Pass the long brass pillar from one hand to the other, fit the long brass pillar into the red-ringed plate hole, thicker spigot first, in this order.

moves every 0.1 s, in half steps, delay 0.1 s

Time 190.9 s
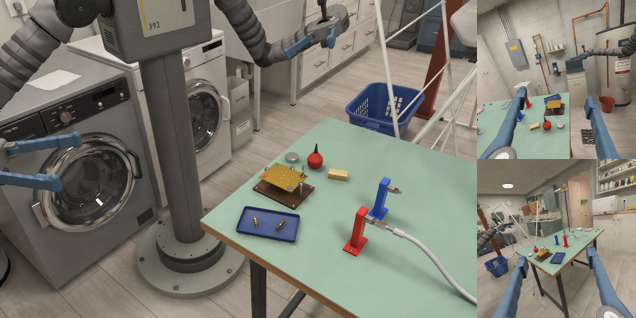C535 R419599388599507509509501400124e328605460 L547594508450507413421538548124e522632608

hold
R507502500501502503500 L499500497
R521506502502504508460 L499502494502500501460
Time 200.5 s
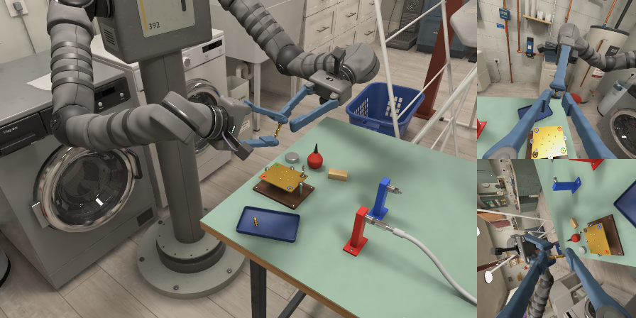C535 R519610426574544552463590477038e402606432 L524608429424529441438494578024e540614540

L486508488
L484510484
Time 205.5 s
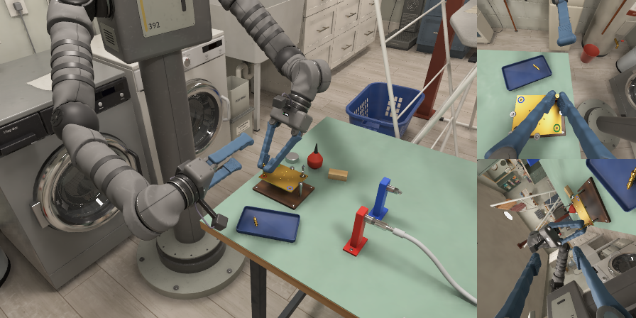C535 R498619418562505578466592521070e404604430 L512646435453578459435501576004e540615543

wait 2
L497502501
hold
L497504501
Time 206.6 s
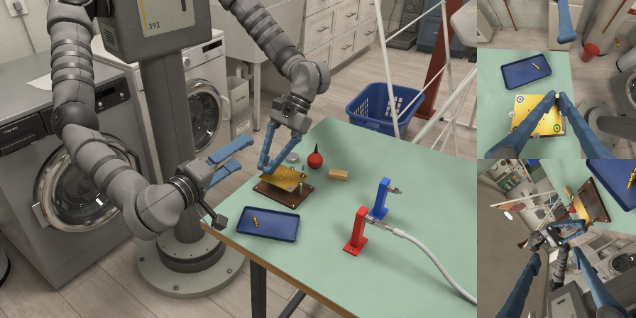C535 R498619418562505578466592521070e404604430 L512647435453578459435501576004e539616543

L500508500e490508500
L500510500
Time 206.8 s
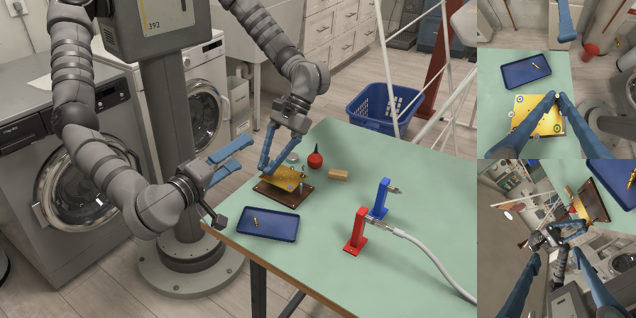C535 R498618418562505578466592521070e404604430 L512647435453578459435501576004e539616543

L500500500
hold
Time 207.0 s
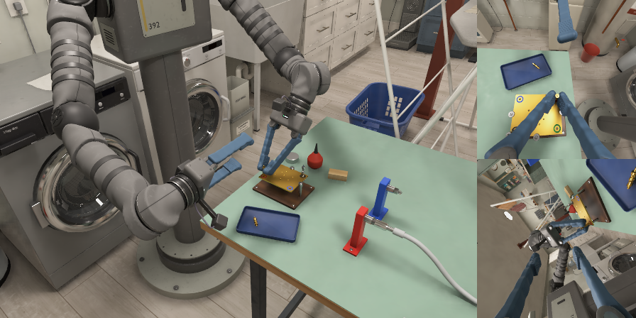C535 R498618418562505578466592521070e404604430 L512647435453578459435501576004e538617543

hold
hold
hold
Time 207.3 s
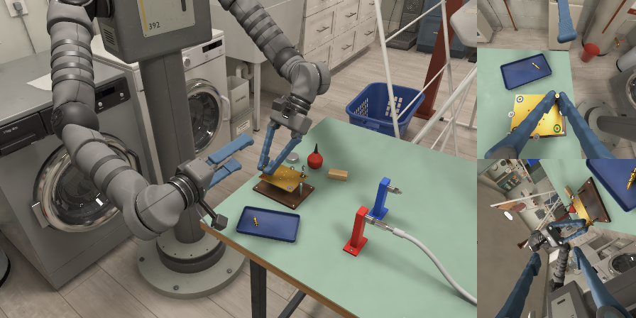C535 R498619418562505578466592521070e404604430 L512647435453578459435501576004e538616543

hold
L500500500500500500513e506496502
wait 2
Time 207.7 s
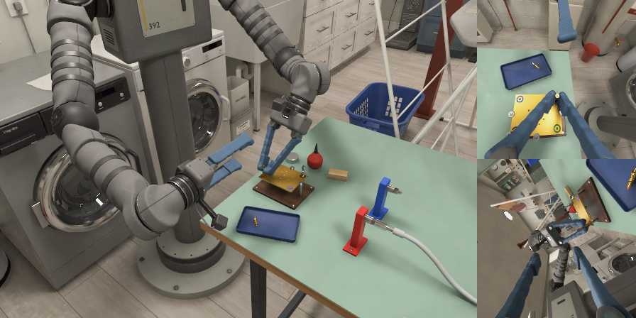C535 R498619418562505578466592521070e404604430 L512647435453578459435501576008e539616543

hold
hold
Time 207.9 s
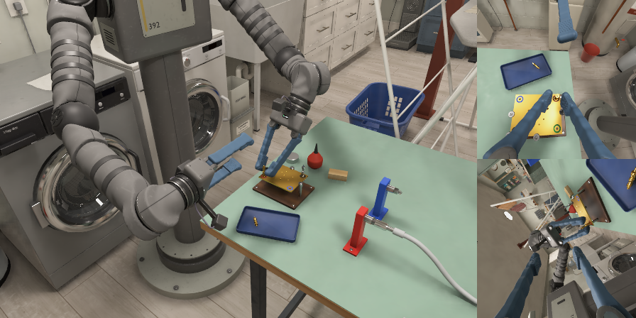C535 R498619418562505578466592521070e404604430 L512647435453578459435501576019e539616543

L500490500
L502476501500500500540
L509450508500500500540
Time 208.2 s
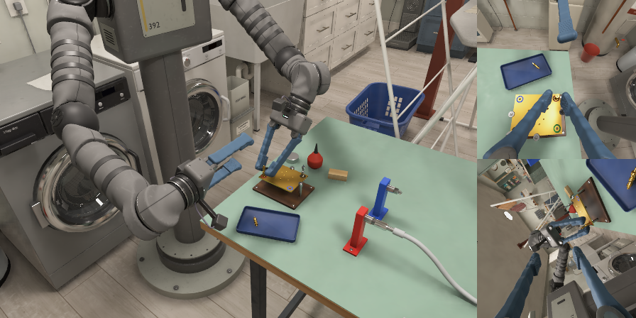C535 R498619418562505578466592521070e404604430 L512646435453578459435501576024e540615543

L519428515500500500535
L529412525
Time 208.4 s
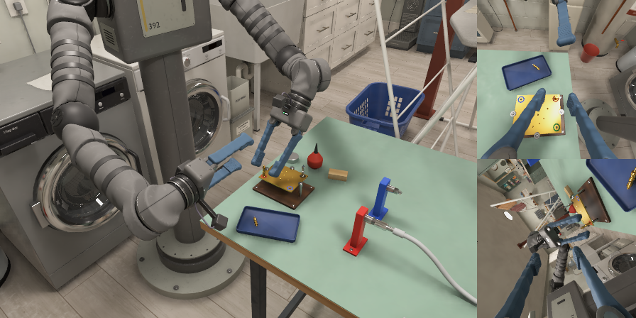C535 R498619418562505578466592521070e404604430 L512643436453578459434501576065e542613543

L537412535
L537424535e536470517
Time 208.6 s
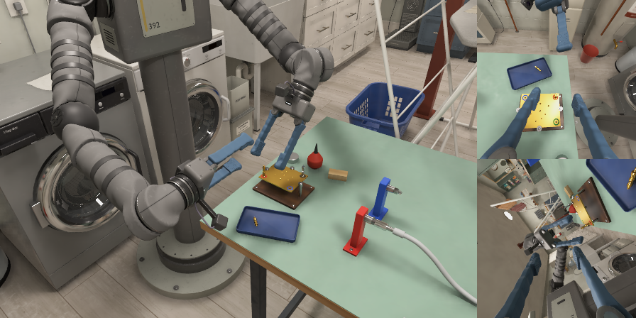C535 R498619418562505578466592521070e404604430 L515635437454578458434501575070e546610544

L531444528
L519466518
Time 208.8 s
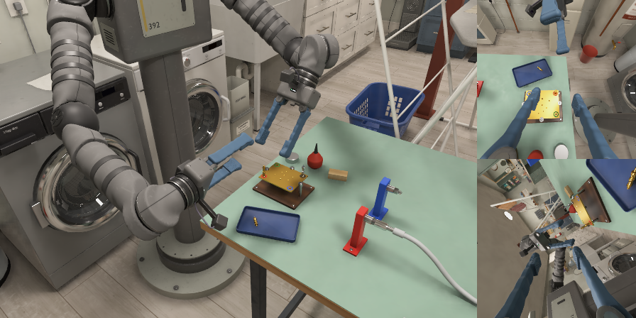C535 R498618418562505578466592521070e404604430 L519628441454578458434501575070e548608546

hold
hold
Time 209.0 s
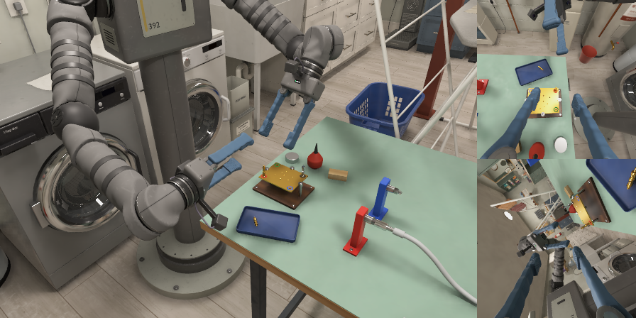C535 R498619418562505578466592521070e404604430 L520626442454578459434501575070e549607546

hold
hold
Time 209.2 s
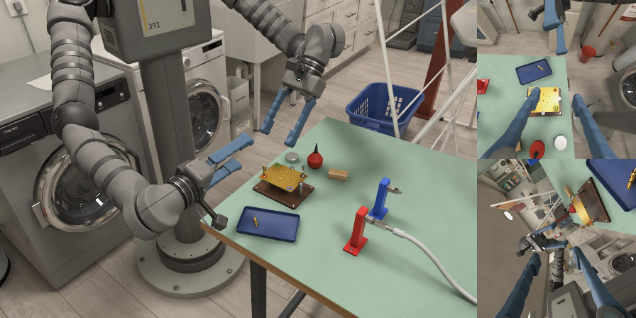C535 R498619418562505578466592521070e404604430 L520626442453578459434501576070e549607546

hold
hold
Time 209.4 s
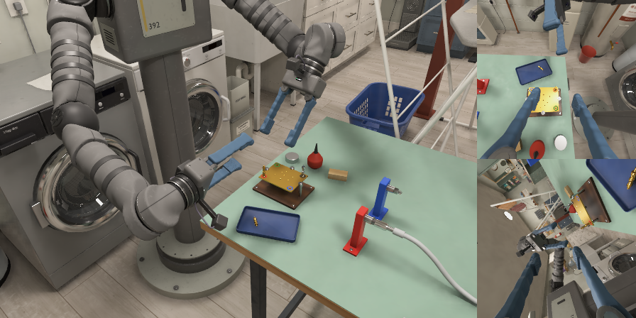C535 R498619418562505578466592521070e404604430 L520626442453578459435501576070e549607546

hold
hold
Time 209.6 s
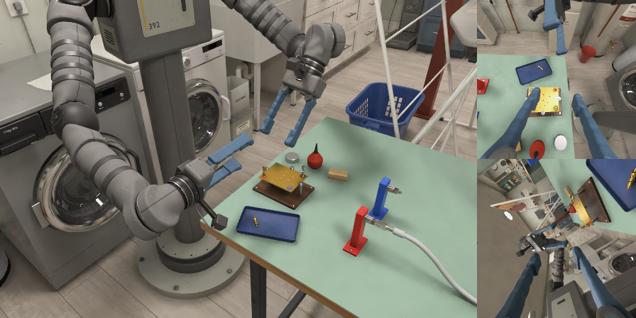C535 R498619418562505578466592521070e404604430 L520626442453578459435501576070e549607546

hold
hold
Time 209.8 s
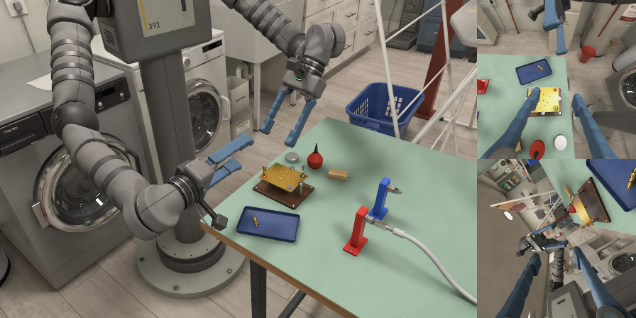C535 R498619418562505578466592521070e404604430 L520626442453578459435501576070e549607546

done
